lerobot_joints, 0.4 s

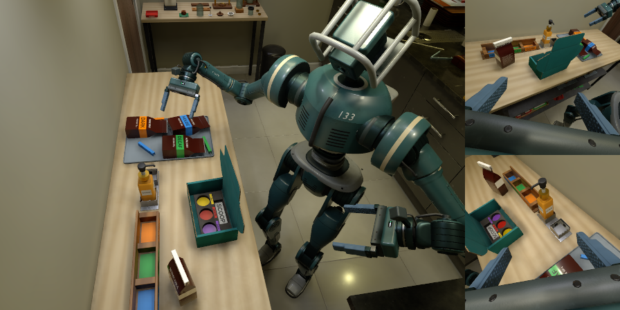R joints -18 43 60 115 -93 95 -38, 341 -484 267, 66 35 -66, 50 -87 5, 107. L joints 1 61 25 127 -64 79 -34, 356 243 351, 29 -81 -51, -94 -34 0, 110. Torso joints 485. Base. Camera 850 321 997, -50 -49 -72, -73 68 5
{"right_j1.pos": -17.6, "right_j2.pos": 43.3, "right_j3.pos": 59.9, "right_j4.pos": 115.1, "right_j5.pos": -92.7, "right_j6.pos": 94.8, "right_j7.pos": -38.2, "right_grip.pos": 97, "left_j1.pos": 1.4, "left_j2.pos": 61.1, "left_j3.pos": 24.9, "left_j4.pos": 127.1, "left_j5.pos": -64.0, "left_j6.pos": 78.7, "left_j7.pos": -33.6, "left_grip.pos": 100, "t1.pos": 485.2, "forward.pos": 0.0, "left.pos": 0.0, "turn_left.pos": 0.0}

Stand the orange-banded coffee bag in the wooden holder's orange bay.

{"right_j1.pos": -19.4, "right_j2.pos": 40.6, "right_j3.pos": 60.4, "right_j4.pos": 110.0, "right_j5.pos": -105.1, "right_j6.pos": 87.5, "right_j7.pos": -34.3, "right_grip.pos": 97, "left_j1.pos": 1.4, "left_j2.pos": 61.2, "left_j3.pos": 24.9, "left_j4.pos": 127.0, "left_j5.pos": -64.0, "left_j6.pos": 78.7, "left_j7.pos": -33.6, "left_grip.pos": 100, "t1.pos": 485.3, "forward.pos": 0.0, "left.pos": 0.0, "turn_left.pos": 0.0}
